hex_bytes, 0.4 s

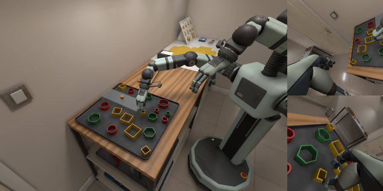R -7 624 659, 0 100 0, -40 0 -92, 36, tips 13 16 104, 20 64 105, 5 64 105, -9 34 56. L 229 323 463, 0 100 0, 94 0 35, 81, tips 13 10 103, 18 -89 104, 3 -89 105, -11 -90 102. Base. Camera 1547, 0 63 78, 100 0 0

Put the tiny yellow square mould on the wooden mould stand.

7EA7FF83F80A7FF4BF8E58008008008008008008008008008008008008057FD801800800800000800800800800800800800800800800800800800800800
